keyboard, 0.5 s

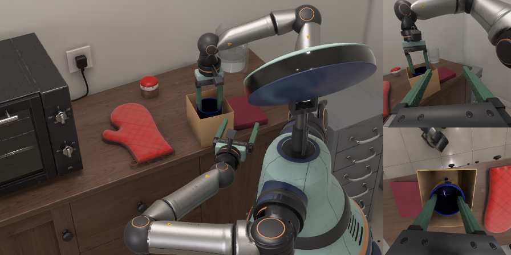R 22 1194 1590, -1 100 0, -98 -1 -21, 52. L 108 1136 1427, 27 4 96, 96 -1 -27, 80. Camera 2086, -2 62 78, 100 3 0

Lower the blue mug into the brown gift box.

R> a1 f1 x12
